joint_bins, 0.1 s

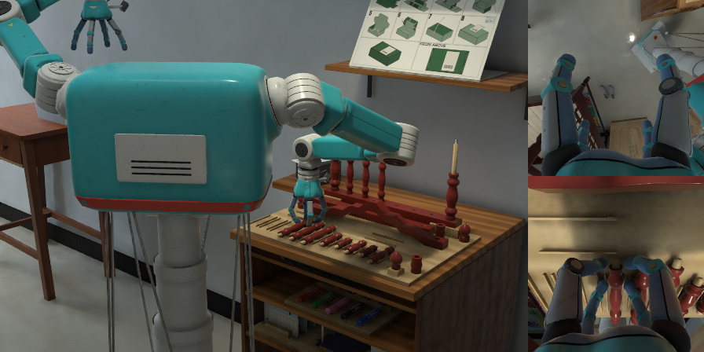R joints 37 56 -59 110 60 -81 -132, 373 -281 30, -1 0 -100, -98 -18 1, 38, tips 0 -26 123, 25 0 123, 0 26 123, -25 0 123. L joints 105 70 -65 87 -67 115 -44, 439 312 505, 0 0 -100, 0 -100 0, 126, tips 0 73 123, 73 0 123, 0 -73 123, -73 0 123. Torso joints 498. Base. Camera -1501 -368 746, 95 11 -30, 11 -99 -1

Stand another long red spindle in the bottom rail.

128 128 128 128 128 128 128 69 128 131 128 125 128 128 128 125 128 131 128 128 128 128 128 128 128 128 128 255 128 128 128 128 128 128 128 128 128 128 128 128 128 128 128 128
